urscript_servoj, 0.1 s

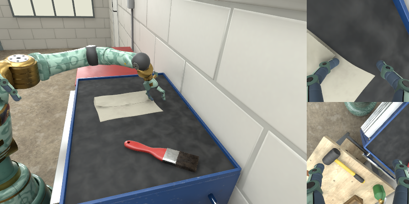R joints 147 19 -113 75 137 -101 -40, 383 -58 258, 0 0 -100, 0 100 0, 83, tips 0 -50 96, 0 49 97. L joints 85 83 -74 92 -107 79 10, 410 468 27, 33 23 -91, 94 -2 34, 47, tips 0 29 97, 0 -29 97. Torso joints 355. Camera 712 -141 425, -40 75 -52, 87 49 4
servoj([2.5695, 0.3344, -1.9676, 1.3053, 2.3945, -1.7714, -0.6917]) # right
rq_move(0) # right
set_thumb([0.000, -0.050, 0.096]) # right
set_index([0.000, 0.049, 0.097]) # right
servoj([1.4874, 1.4551, -1.2865, 1.5998, -1.8757, 1.3770, 0.1754]) # left
rq_move(110) # left
set_thumb([0.000, 0.029, 0.097]) # left
set_index([0.000, -0.029, 0.097]) # left
set_torso([0.355])

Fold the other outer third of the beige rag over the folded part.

servoj([2.5688, 0.3359, -1.9681, 1.3093, 2.3940, -1.7687, -0.6904]) # right
servoj([1.5669, 1.4001, -1.3222, 1.5343, -1.8762, 1.4155, 0.1533]) # left
rq_move(109) # left
set_thumb([0.000, 0.029, 0.096]) # left
set_index([0.000, -0.030, 0.097]) # left
set_torso([0.356])
